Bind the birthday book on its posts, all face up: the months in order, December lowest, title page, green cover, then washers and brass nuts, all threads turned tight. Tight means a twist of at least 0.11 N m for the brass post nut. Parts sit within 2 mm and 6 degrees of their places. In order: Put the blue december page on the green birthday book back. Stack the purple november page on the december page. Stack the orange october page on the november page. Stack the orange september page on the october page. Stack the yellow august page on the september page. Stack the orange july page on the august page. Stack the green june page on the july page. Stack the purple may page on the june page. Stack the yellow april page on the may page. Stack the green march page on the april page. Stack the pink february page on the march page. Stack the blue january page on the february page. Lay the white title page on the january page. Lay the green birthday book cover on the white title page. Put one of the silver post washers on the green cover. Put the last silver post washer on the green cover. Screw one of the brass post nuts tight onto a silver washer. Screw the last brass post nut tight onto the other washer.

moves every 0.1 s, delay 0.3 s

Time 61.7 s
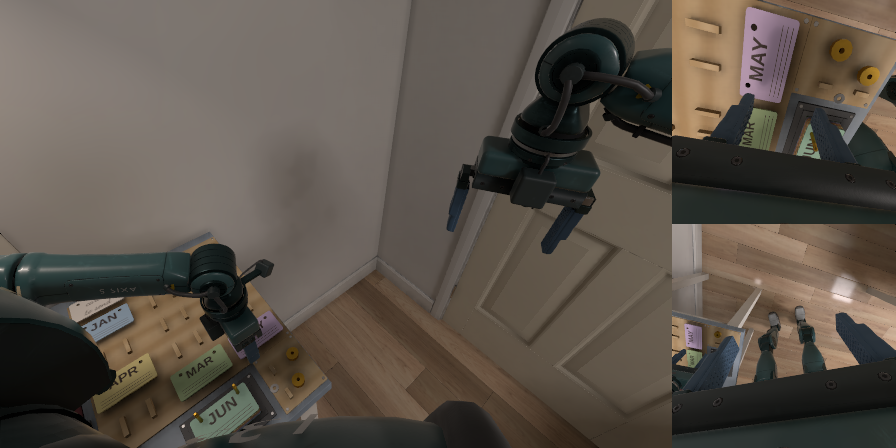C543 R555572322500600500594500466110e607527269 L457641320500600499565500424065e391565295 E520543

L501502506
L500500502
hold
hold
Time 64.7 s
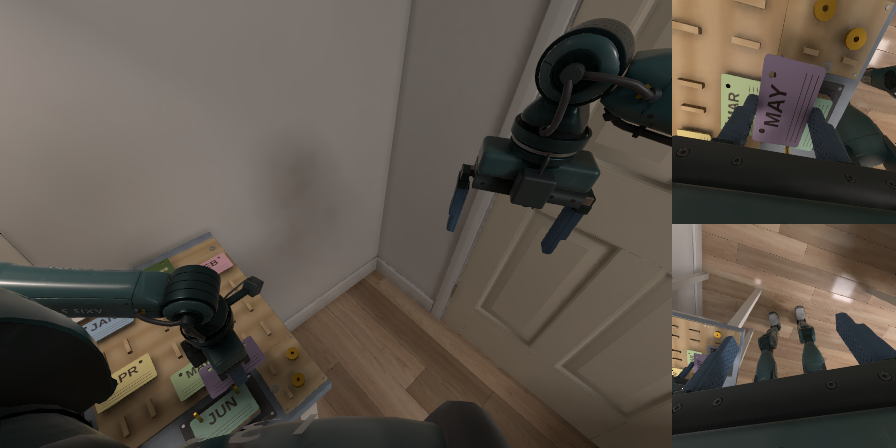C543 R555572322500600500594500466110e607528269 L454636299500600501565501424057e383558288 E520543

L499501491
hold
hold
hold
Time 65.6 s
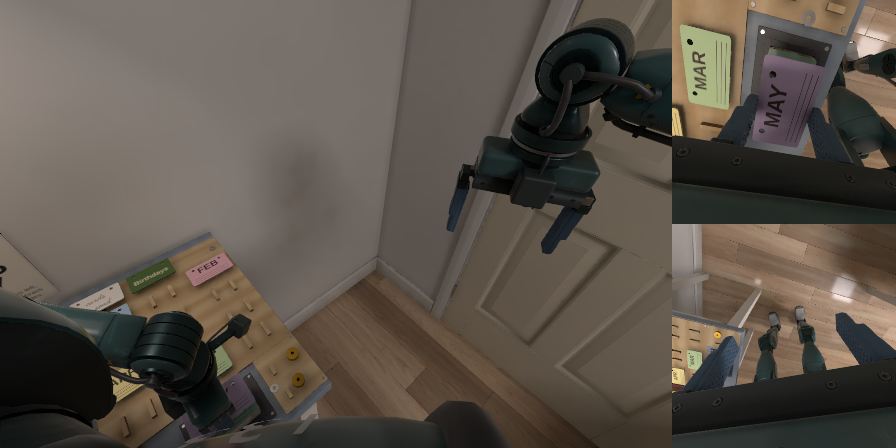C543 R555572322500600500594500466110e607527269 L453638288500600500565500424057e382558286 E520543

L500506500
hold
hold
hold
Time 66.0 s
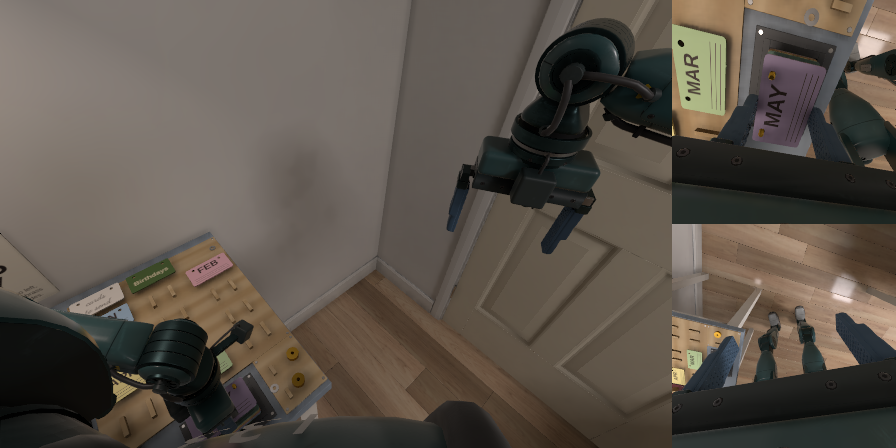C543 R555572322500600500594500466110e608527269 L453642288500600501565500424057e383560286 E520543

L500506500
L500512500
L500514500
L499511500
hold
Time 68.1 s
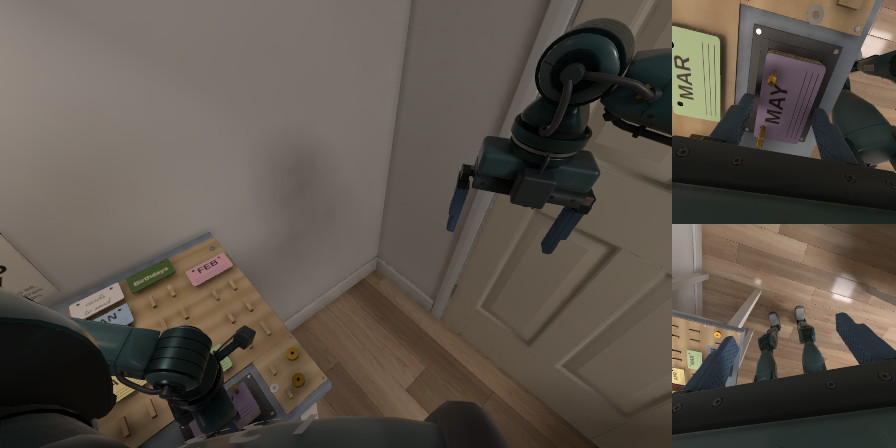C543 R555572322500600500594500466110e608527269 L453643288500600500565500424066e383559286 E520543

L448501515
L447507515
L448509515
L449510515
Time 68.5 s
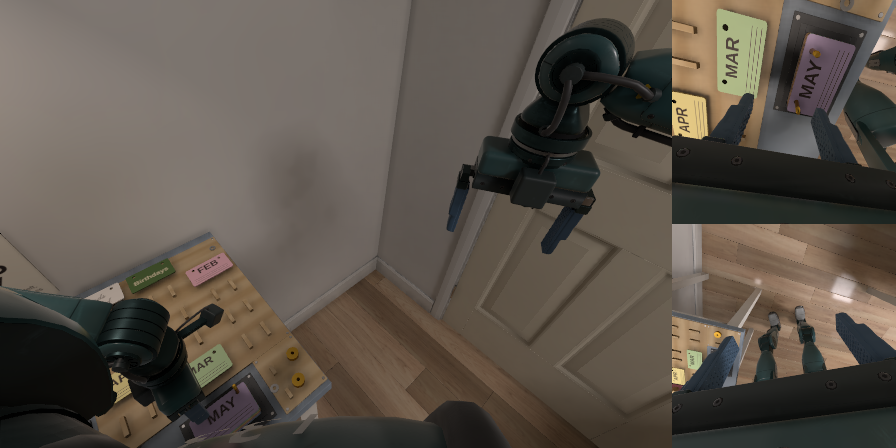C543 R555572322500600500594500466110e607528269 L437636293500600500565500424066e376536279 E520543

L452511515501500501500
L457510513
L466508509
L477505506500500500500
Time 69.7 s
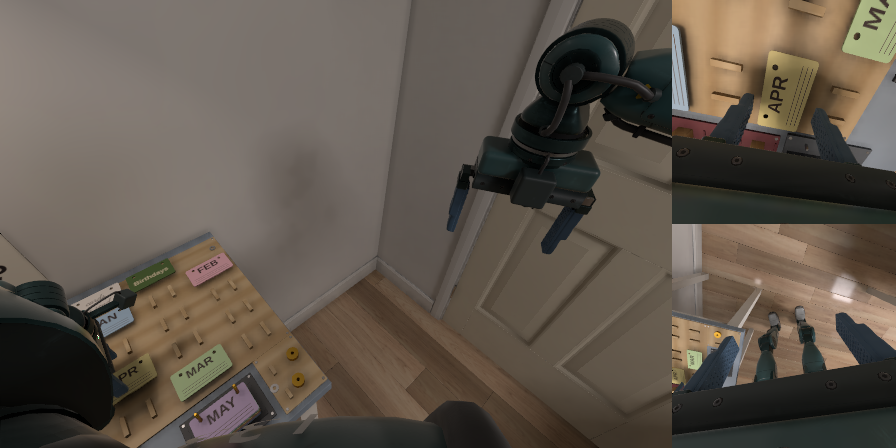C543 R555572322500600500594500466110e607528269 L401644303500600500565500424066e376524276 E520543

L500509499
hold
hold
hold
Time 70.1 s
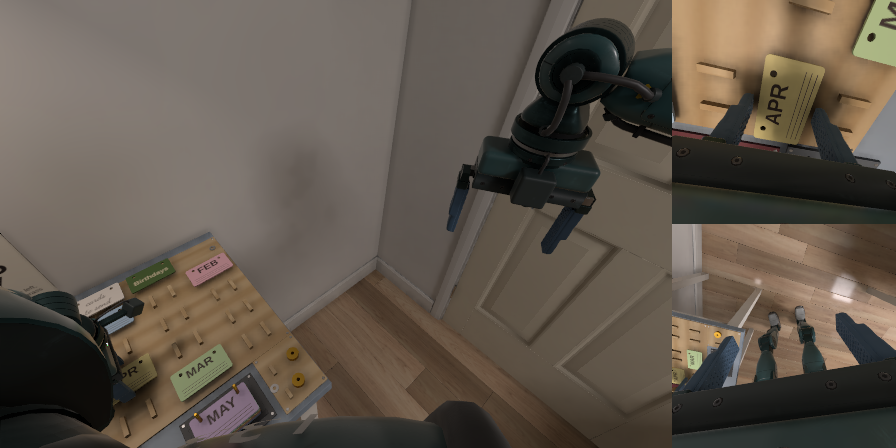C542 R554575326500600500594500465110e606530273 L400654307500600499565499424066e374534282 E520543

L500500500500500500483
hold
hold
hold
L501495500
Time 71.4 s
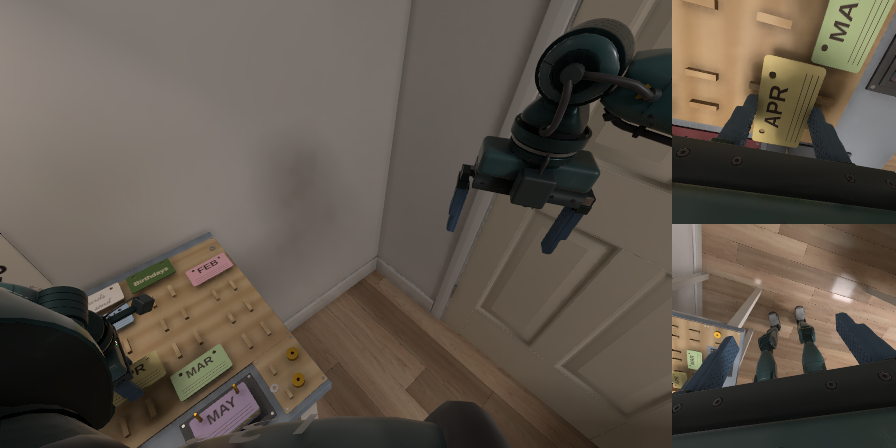C543 R555572322500600500594500466110e607528269 L414642299499600500565500424057e376527277 E520543

L550495486
L547498486
L542501488
L532502491
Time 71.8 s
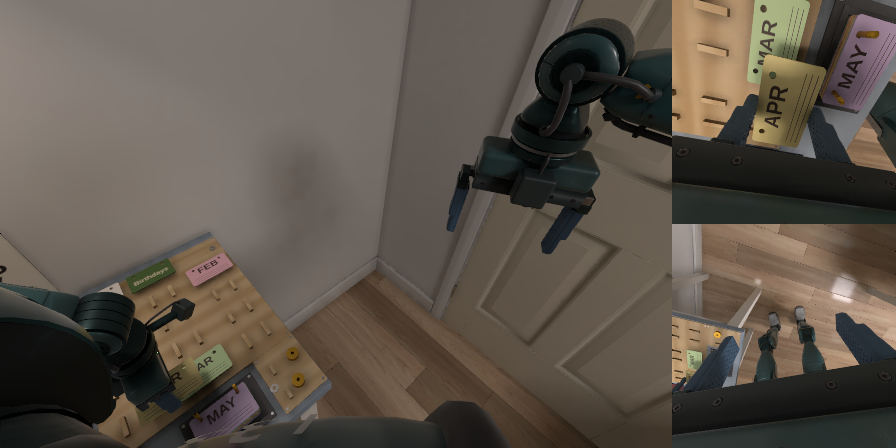C543 R555572322500600500594500466110e607528269 L435637293500600500565500424057e377540281 E520543

L522502494
L512502496
hold
hold
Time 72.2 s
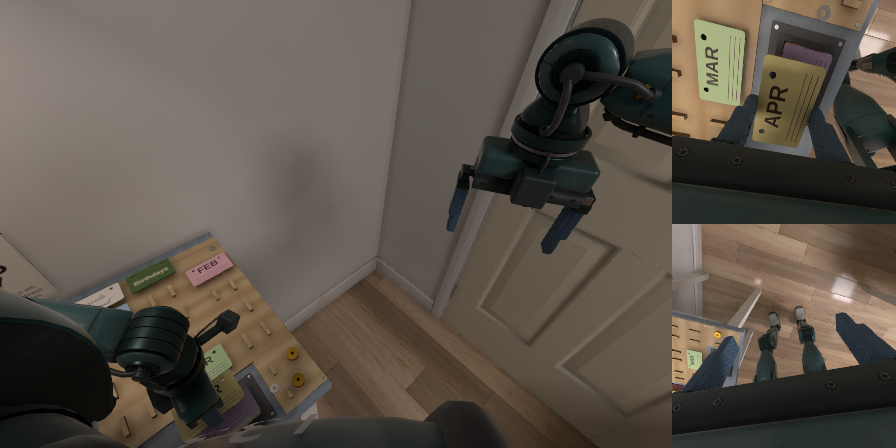C543 R555572322500600500594500466110e607527269 L451637289500600500565500424057e381556285 E520543

hold
hold
L500505500500500501500e501502503
L500509500e503505503
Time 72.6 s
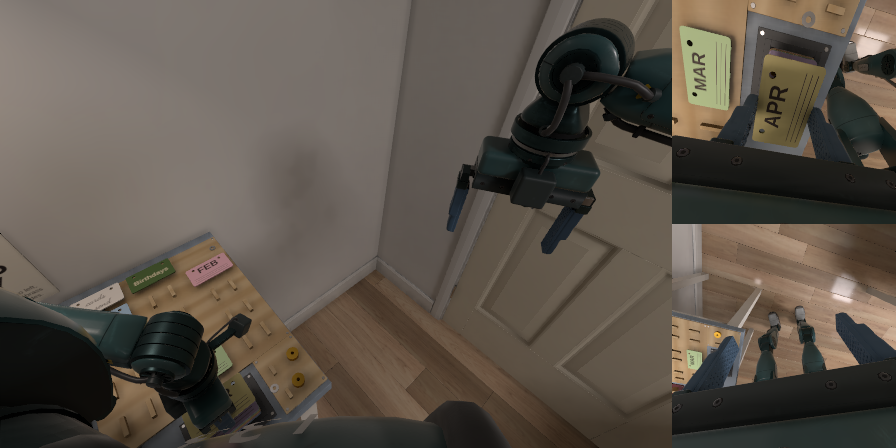C543 R555572322500600500594500466110e607528269 L453638288501600500565500424057e382558285 E520543

L500511500e503506501
L499510500
L500507500
hold
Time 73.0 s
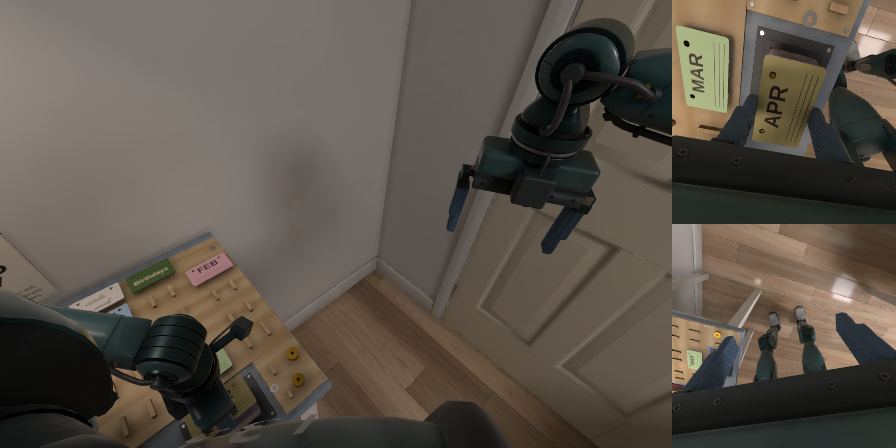C543 R555572322500600500594500466110e607527269 L453641288500600500565500424057e383559286 E520543

hold
L500498500
L501495500
L501498500
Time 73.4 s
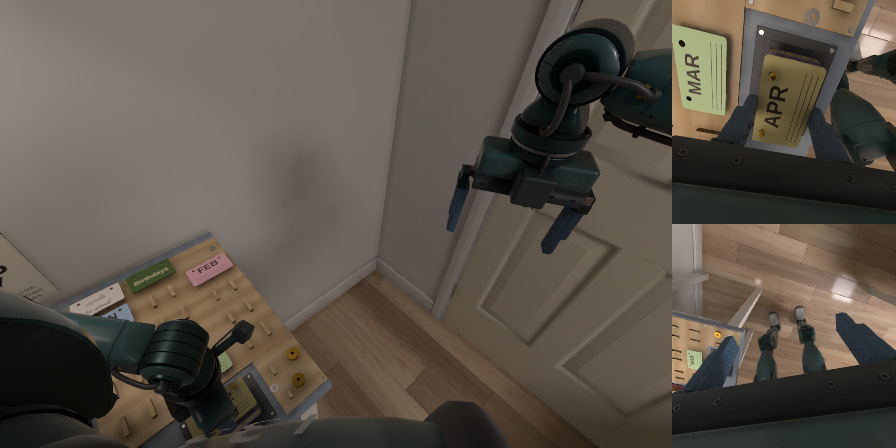C543 R555572322500600500594500466110e607528269 L453642288499600501565501424057e383560286 E520543

L500504500
L500505500
L500502500
hold
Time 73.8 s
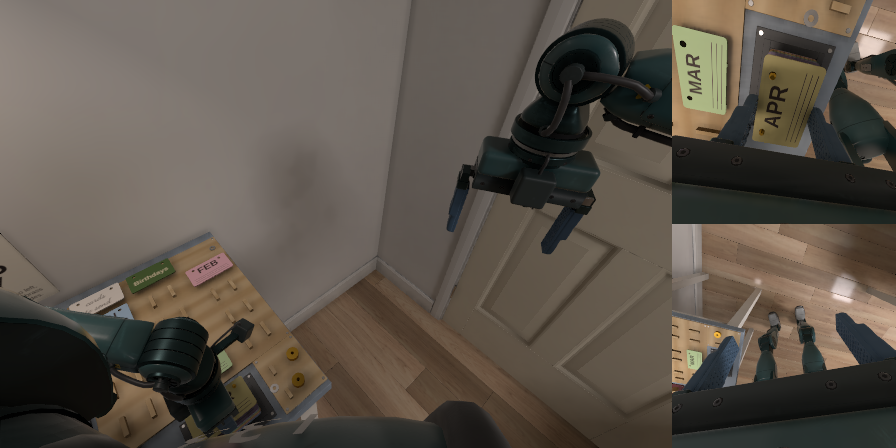C543 R555572322500600500594500466110e607528269 L453642288500600500565500424057e383560286 E520543

hold
L500506500
L500511500
L500511499
L500508500
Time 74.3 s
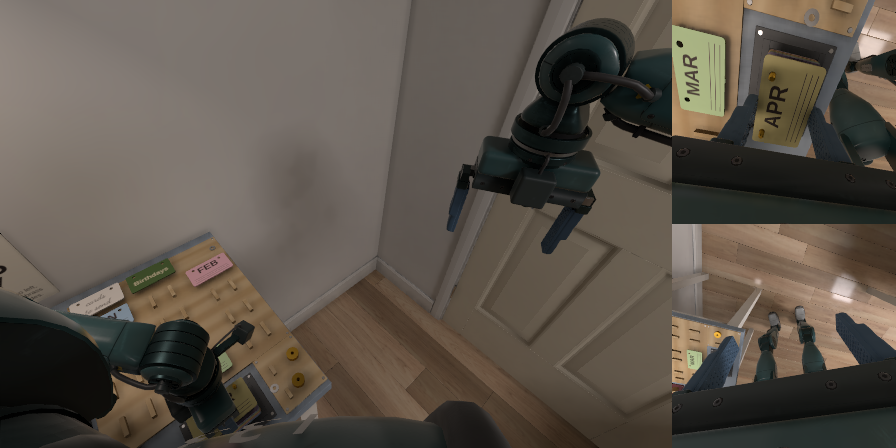C543 R555572322500600500594500466110e607527269 L453642288500600500565500424057e383561286 E520543

L500505500
hold
hold
L500501500500500500510
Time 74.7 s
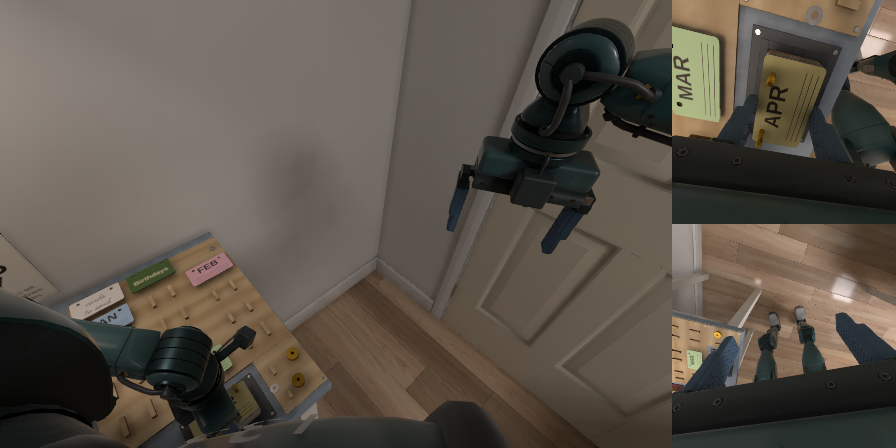C543 R555572322500600500594500466110e607527269 L453647288500600500565500424057e384563286 E520543

L500501500500500500508
hold
hold
hold
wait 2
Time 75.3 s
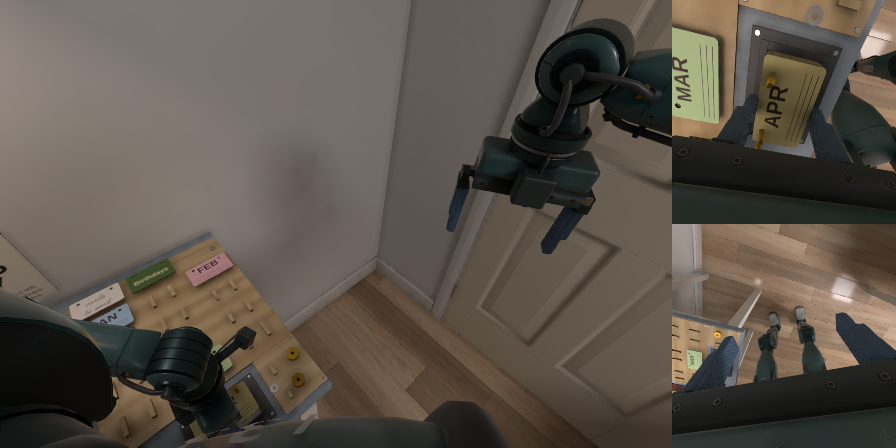C543 R555572322500600500594500466110e607528269 L453647288500600500565500424059e384563286 E520543

hold
L500496499
L500488500
L495481507
L486478517
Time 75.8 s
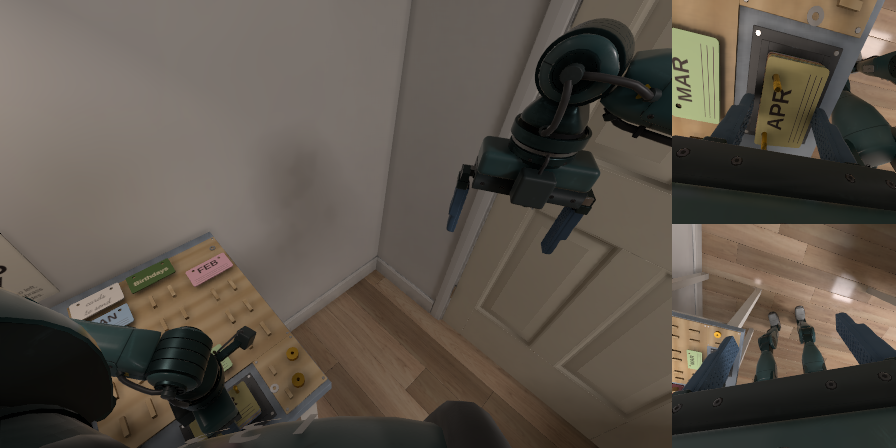C543 R555572322500600500594500466110e607528269 L453647288500600500565500424065e384562286 E520543

L478483526
L472495533
L472505533
L476510528
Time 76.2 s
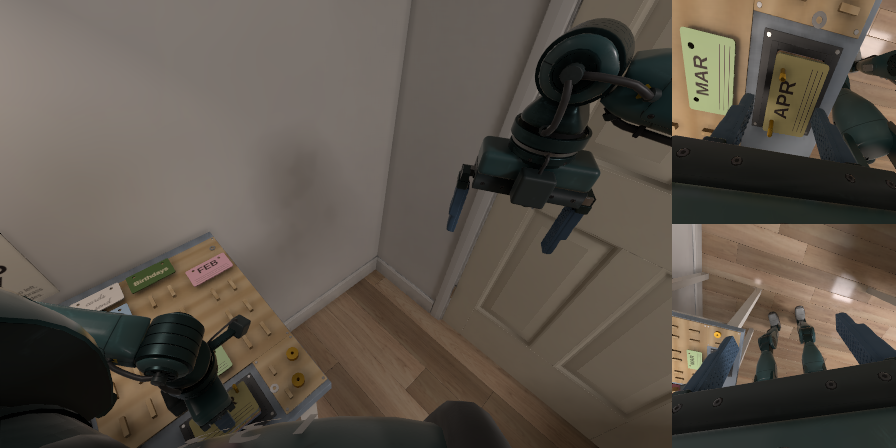C543 R555572322500600500594500466110e607527269 L449639293500600500565500424065e380552285 E520543

L482511520499500499500
L488509514
L494506508
hold
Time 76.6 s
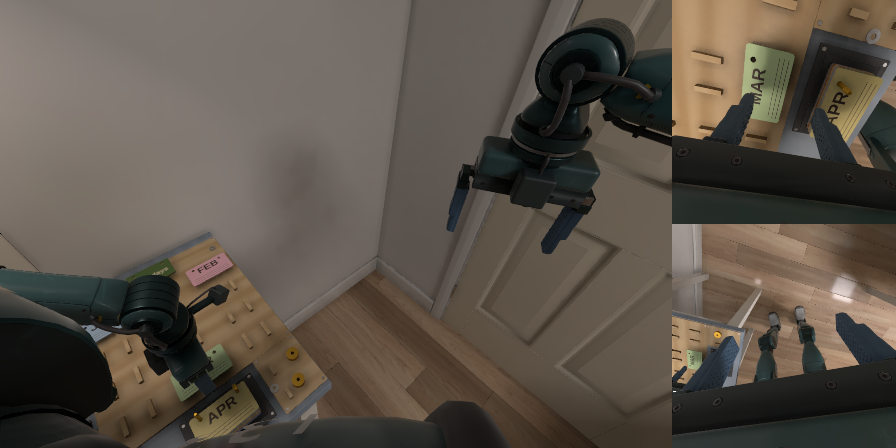C543 R555572322500600500594500466110e608528269 L439641305500600500565500424065e379547284 E520543

hold
hold
hold
L500510500501500501500
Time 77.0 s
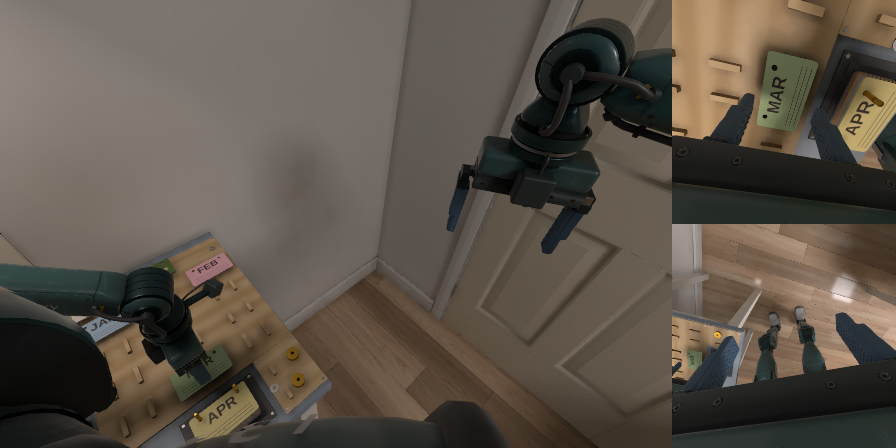C543 R555572322500600500594500466110e608528269 L436643308500600499565499424065e379547284 E520543

L500519500
L499521499
L499516500
L500509500
hold
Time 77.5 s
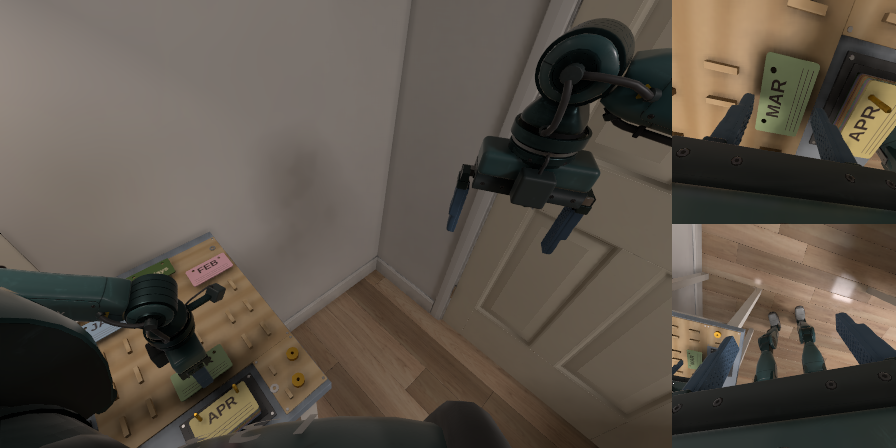C543 R555572322500600500594500466110e607528269 L436648308500600500565500424065e380551285 E520543

hold
hold
L500500500500500500484
hold
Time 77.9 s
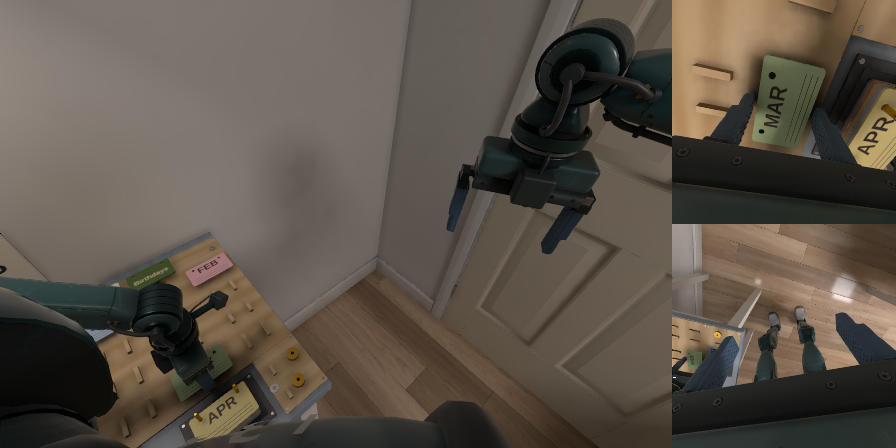C543 R555572322500600500594500466110e608528269 L436652308500600500565500424065e380553285 E520543

hold
hold
L500494500
L500485500
L502473497
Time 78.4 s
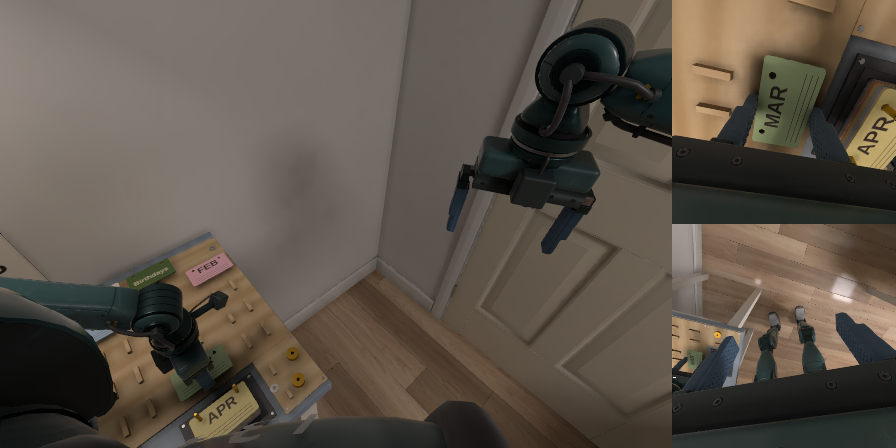C543 R555572322500600500594500466110e607528269 L436652308500600500565500424057e380553285 E520543

L507461492
L516464483
L526482470
L531497464
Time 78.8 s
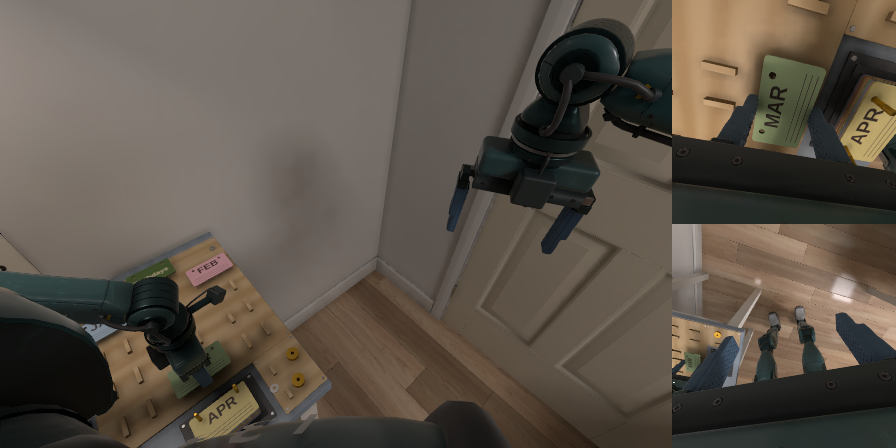C543 R555572322500600500594500466110e607528269 L437644307500600500565500424057e378546283 E520543

L529504466
L523505474
L516504482
L509502490
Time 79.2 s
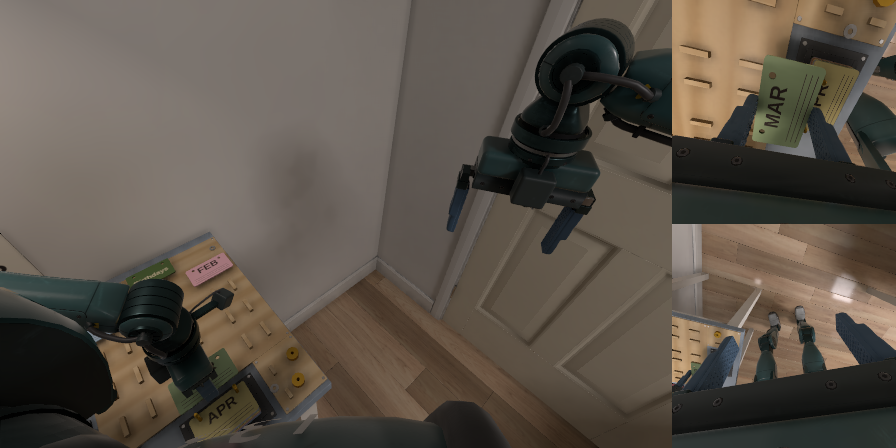C543 R555572322500600500594500466110e607528269 L447636295500600500565500424057e380552285 E520543

hold
hold
hold
L499504500
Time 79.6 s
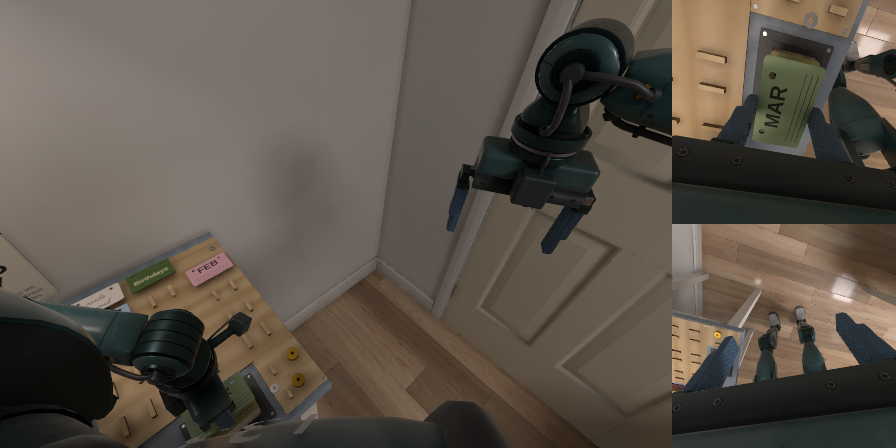C543 R555572322500600500594500466110e607528269 L453638288500600500565500424057e382559286 E520543

L499509500e502501503
L500512499
L500511500
L500506500
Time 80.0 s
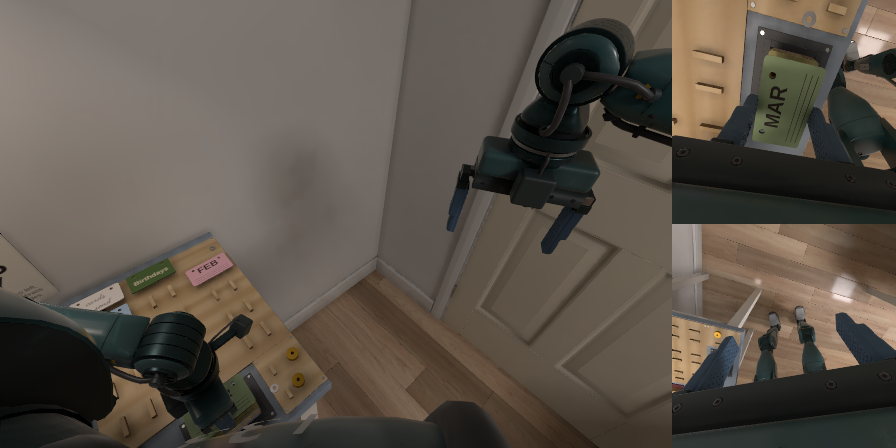C543 R555572322500600500594500466110e607528269 L453639288500600500565500424057e383559286 E520543

L500502500
hold
hold
L500507500
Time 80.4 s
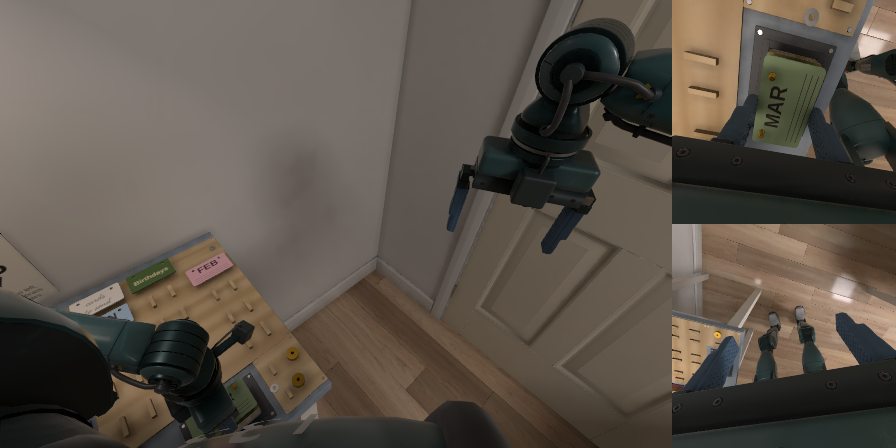C543 R555572322500600500594500466110e607527269 L453642288500600500565500424057e383560286 E520543

L500513500
L500511500
hold
hold
L500500500500500500510
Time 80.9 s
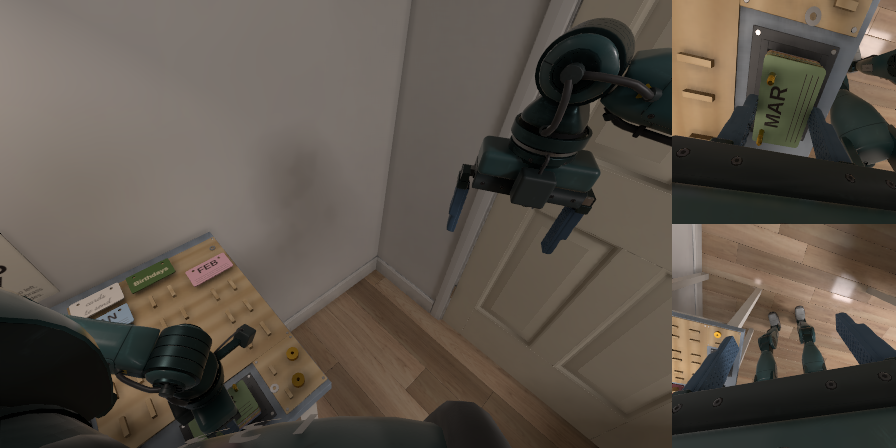C543 R555572322500600500594500466110e607527269 L453646288500600500565500424057e384562286 E520543

L500500500500500500508
hold
hold
L500498500
L500490501
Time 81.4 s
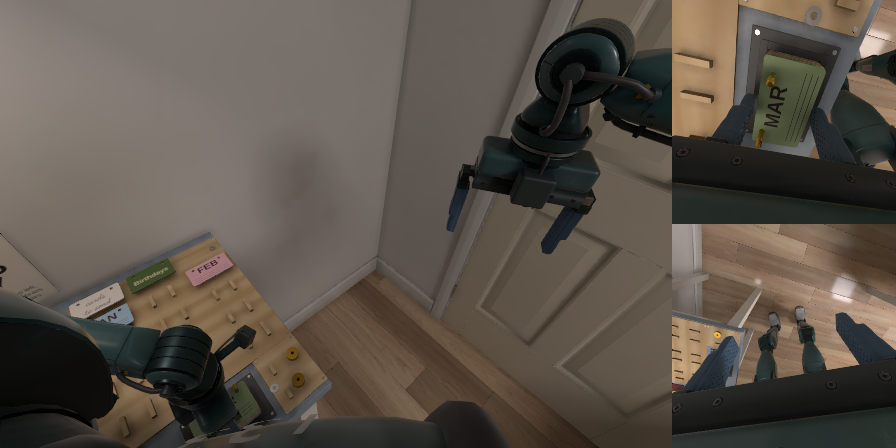C543 R555572322500600500594500466110e607528269 L453646288500600500565500424065e384562286 E520543

L499481504
L494477517
L488479532
L483487543
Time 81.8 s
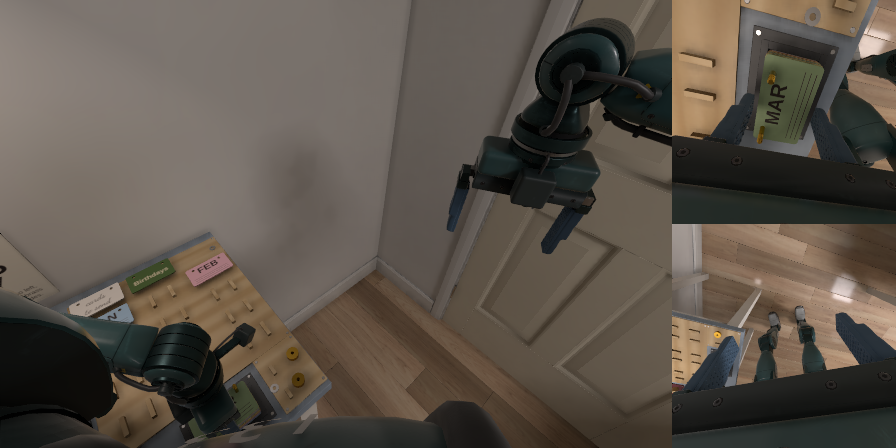C543 R555572322500600500594500466110e607527269 L453642289500600500565500424065e383560286 E520543

L481497548
L480502550
L481503550
L481504550
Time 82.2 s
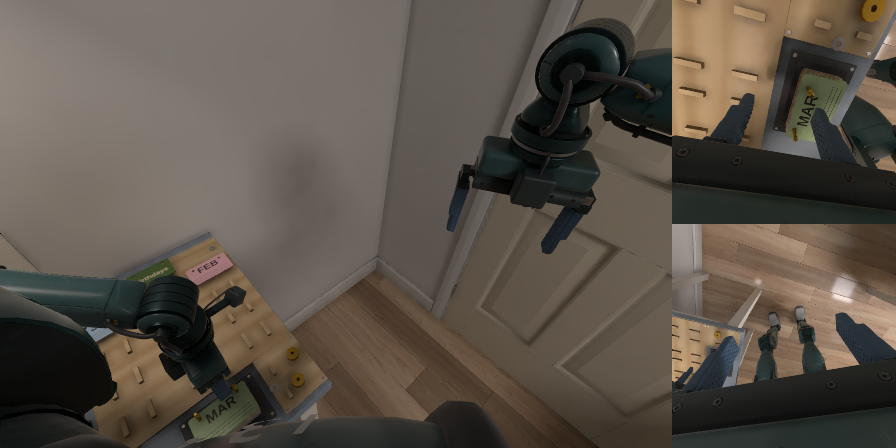C543 R555572322500600500594500466110e607527269 L447637305500600500565500424065e381551287 E520543

L481505550
L480506550
L480506549501500500500
L481505549
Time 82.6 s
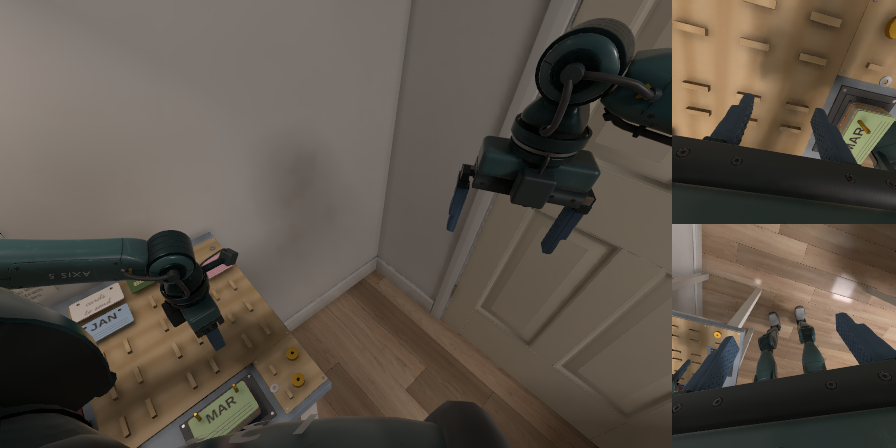C543 R555572322500600500594500466110e607527269 L438638326500600499565500424065e382552289 E520543

L481505549
L481505550500500500500
L481505549
L482505543
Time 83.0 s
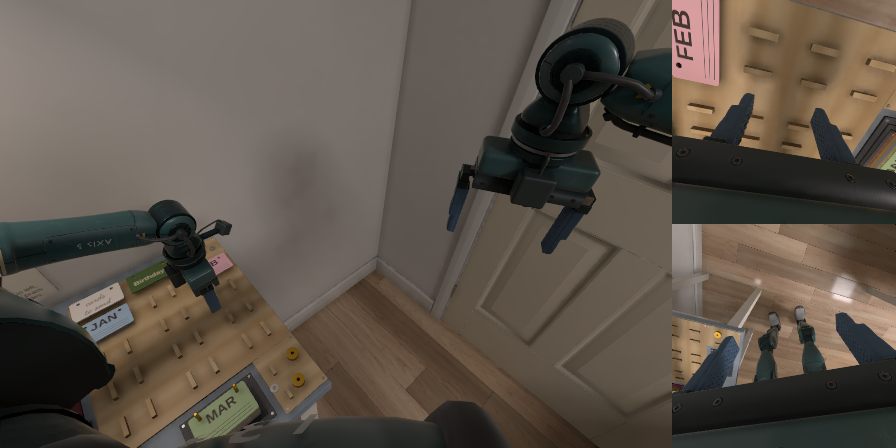C543 R555572322500600500594500466110e608527269 L430641347500600500565500424065e387557294 E520543

L485505536501500500500
L489503527
L493502517
L496501509
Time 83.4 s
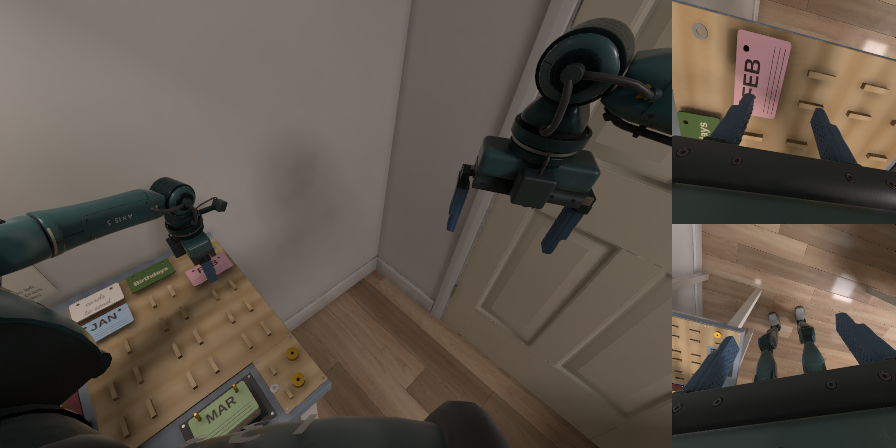C543 R555572322500600500594500466110e608527269 L423643366500600499565499424065e395564301 E520543

hold
hold
hold
L500510500
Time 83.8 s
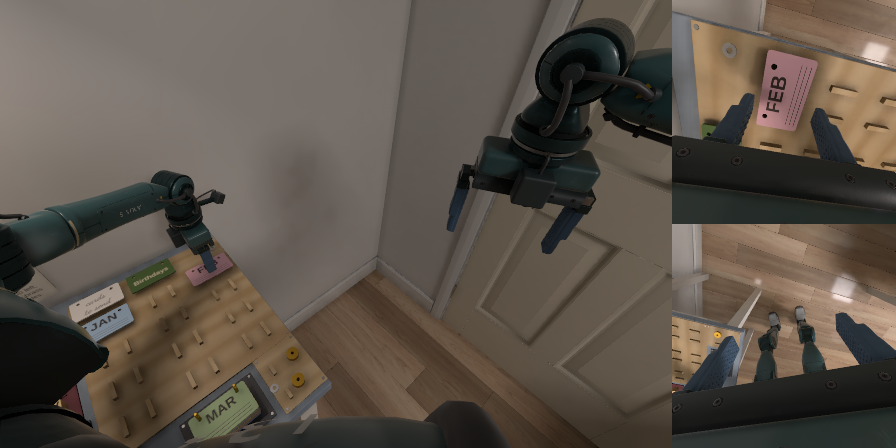C543 R555572322500600500594500466110e607527269 L421644371500600500565500424065e398565303 E520543

L500519500500500501500
L501521499
L500516500
L500509500
hold
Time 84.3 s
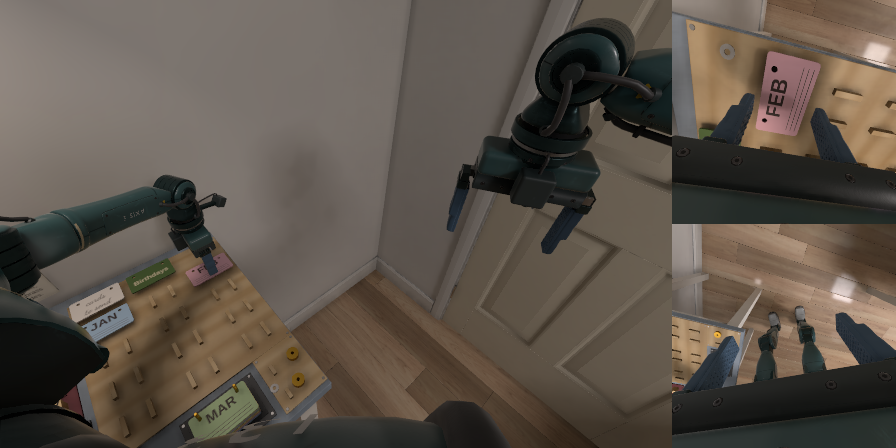C543 R555572322500600500594500466110e607527269 L421649371499600500565500424065e401568304 E520543

L500500500
hold
L500500500500500500484
hold
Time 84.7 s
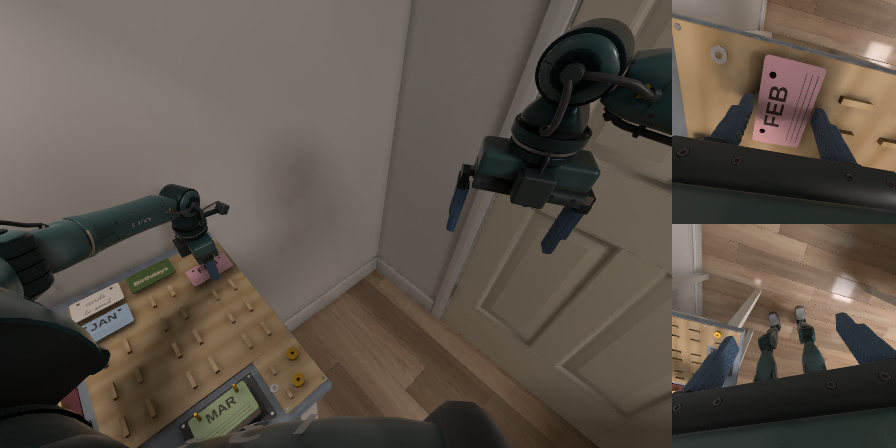C543 R555572322500600500594500466110e607527269 L421652371499600500565500424065e402569304 E520543

hold
hold
L500498499
L501489497
L503481491
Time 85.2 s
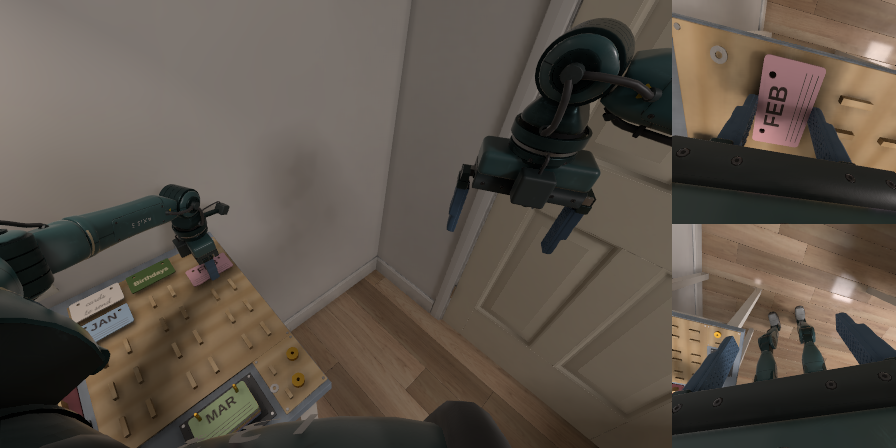C543 R555572322500600500594500466110e607527269 L421652371499600500565500424057e402569304 E520543

L510481475
L517487457
L520490447
L521491446
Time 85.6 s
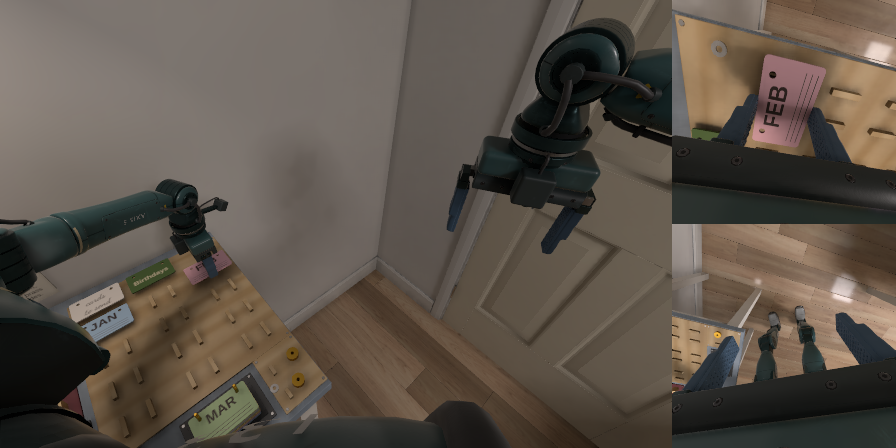C543 R555572322500600500594500466110e607527269 L423646366499600500565501424057e396565301 E520543

L521492445
L521493446
L521493446
L522492445
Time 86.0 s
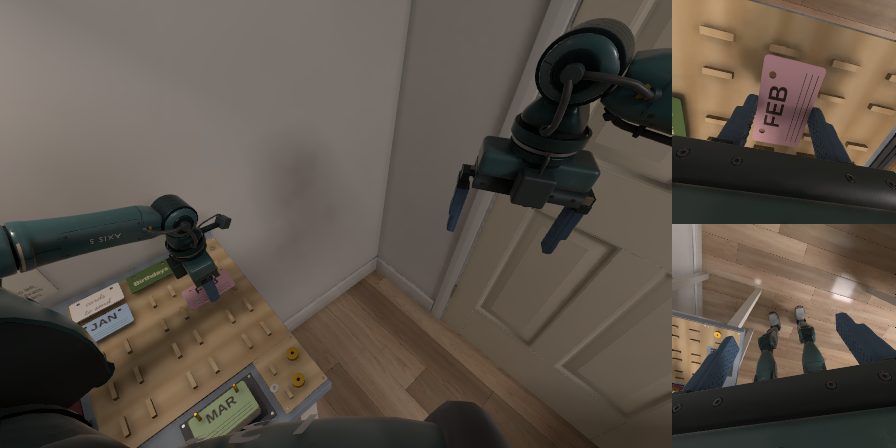C543 R555572322500600500594500466110e608528269 L432642343499600501564501424057e386557292 E520543

L521493445
L521494446
L521495446
L521497446
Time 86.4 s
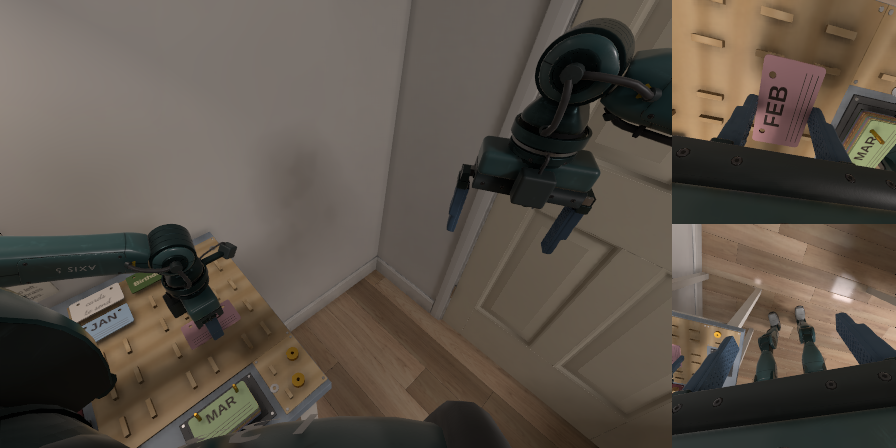C543 R555572322500600500594500466110e607528269 L441638320499600500565501424057e381552287 E520543

L519500450
L517503457
L513503469
L508502480
